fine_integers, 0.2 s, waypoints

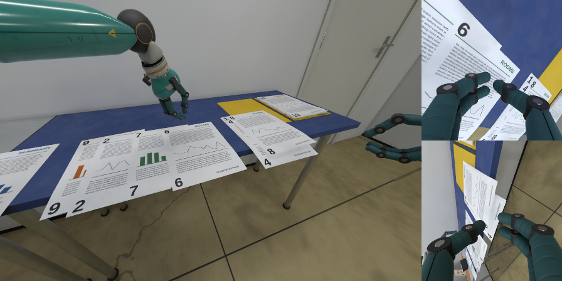R 484 -408 840, 62 56 -55, -39 -38 -84, 18, tips 0 -18 145, 12 17 147, -12 17 147. L 644 97 844, 36 -24 -90, 77 -48 43, 3, tips 0 11 145, 12 -10 147, -12 -10 147. Base. Head 0 35. Camera 195 1 1040, 82 0 -57, 0 -100 0
48377,-40813,83986,-20100,8667,-4884,1761,0,-1785,14531,1152,1684,14655,-1151,1689,14651,64394,9738,84404,23904,13219,2819,324,0,1052,14502,1152,-966,14669,-1152,-999,14707,0,0,0,5,6109

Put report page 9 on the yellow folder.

48444,-40841,83938,-20223,8729,-4815,1737,0,-1775,14530,1151,1661,14647,-1152,1702,14647,64413,9753,84328,23858,13275,2853,356,0,1070,14509,1152,-974,14648,-1152,-986,14710,-1670,2746,-160,7,6109
